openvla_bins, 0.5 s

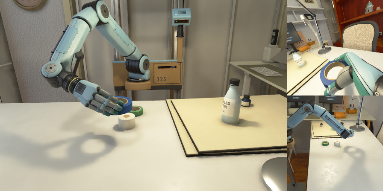R -98 21 708, 80 45 39, 37 14 -92, 96, tips 13 -14 122, 20 98 127, 4 112 123, -13 109 120, -28 102 104. Camera 401, -3 -94 -34

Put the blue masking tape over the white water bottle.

216 89 130 128 112 122 240 129 128 128 128 128 128 128 128 128 128 128 128 128 128 128
